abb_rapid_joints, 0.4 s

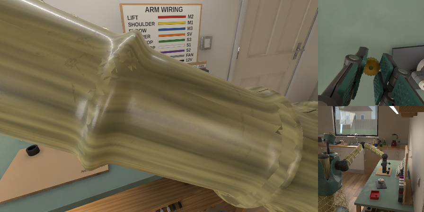R joints 115 6 -89 117 -110 77 -32, 330 -736 956, 1 0 -100, -100 -3 -1, 21. Torso joints 526. Camera 365 -162 1263, -20 -86 -47, -97 24 -3
MoveAbsJ [114.8,6.1,-89.5,117.0,-110.4,76.6,-32.2], vmax, fine, tool0;
g_MoveTo 21.0;
Set_torso [526.0];

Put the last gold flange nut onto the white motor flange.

MoveAbsJ [121.6,8.0,-88.9,121.5,-114.6,69.8,-73.9], vmax, fine, tool0;
g_MoveTo 15.1;
